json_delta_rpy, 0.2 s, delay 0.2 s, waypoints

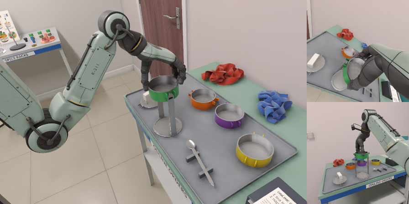R 532 -70 218, 0 0 -100, 94 -35 0, 99, tips 20 -2 149, 27 114 150, 5 118 150, -16 114 145. Base. Camera 129 -539 604, 48 63 -61, 73 -67 -12

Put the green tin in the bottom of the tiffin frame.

{"arm": {"position": {"x": 0.0, "y": 0.0, "z": -7.1}, "rotation": {"roll": 0.0, "pitch": 0.1, "yaw": -0.1}, "grip": 0.74, "thumb": {"thumb_x": -0.2, "thumb_y": 29.1, "thumb_z": 1.0}, "index": {"index_x": -0.8, "index_y": -15.0, "index_z": 1.1}, "middle": {"middle_x": -0.3, "middle_y": -8.9, "middle_z": 0.1}, "ring": {"ring_x": -0.3, "ring_y": -4.1, "ring_z": 0.3}}, "base": {"forward": -0.5, "left": 0.0, "turn_left": 0.0}}
